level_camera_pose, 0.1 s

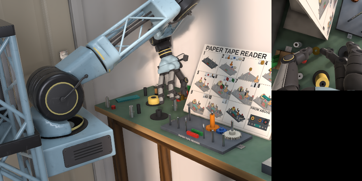R 145 564 1585, 26 91 -33, -64 -10 -76, 22, tips 0 -26 176, 30 102 173, 0 20 178, -30 102 173. Base. Camera 621, -3 32 95, 100 9 0
R536641646526591467436490424022t500500500i500500500m500500500r500500500 B500500500

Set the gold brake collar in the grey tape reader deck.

R534631637524591466432490427007t500506498i500497502m500493498r500497502
